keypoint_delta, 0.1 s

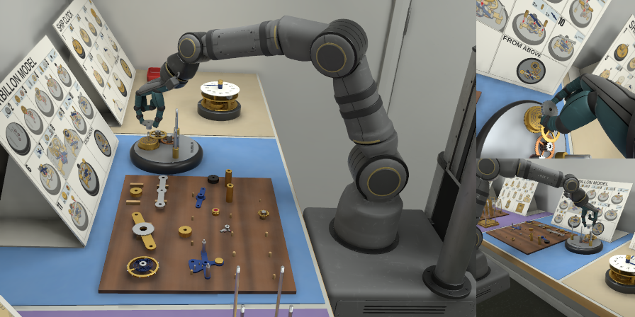R -172 530 1140, -3 100 -8, -89 1 45, 13, tips 13 22 104, 13 58 106, 5 37 53. Base. Camera 1477, 3 47 88, 100 -6 0

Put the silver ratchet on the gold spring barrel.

R498507508487500505510500493t501510498i501489498m500500500 B500500500
